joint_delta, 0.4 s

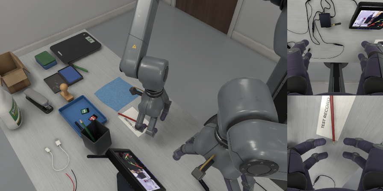R joints -53 139 21 99 -60 47 9, 569 -248 31, 0 3 -100, -94 -34 -1, 44, tips 22 -32 157, 22 31 156, -22 31 156, -22 -31 156. L joints 89 28 -82 75 -93 97 -43, 657 39 215, 0 0 -100, 0 -100 0, 151, tips 22 88 176, 22 -88 176, -22 -88 176, -22 88 176. Torso joints 569. Camera 932 109 777, -43 -49 -75, -76 66 0

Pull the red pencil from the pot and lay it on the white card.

R613436505574474591526502t500500499i500501500m500501500r500499500 L501499500499500501500500 T498
